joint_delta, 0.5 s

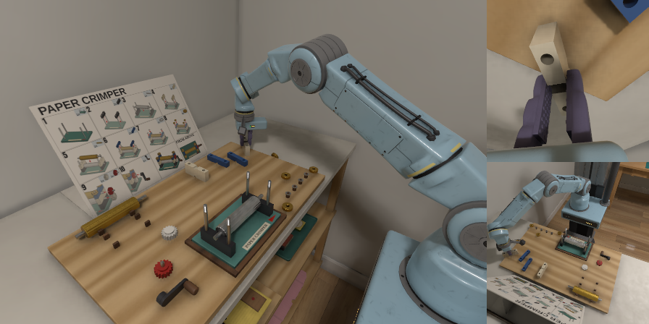R joints 10 58 -16 63 -4 71 -1, 692 -198 851, 0 0 -100, 71 71 0, 15. Torso joints 477. Camera 207 479 1277, 50 -69 -52, -81 -59 2

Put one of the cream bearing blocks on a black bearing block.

R476425509596491471470485
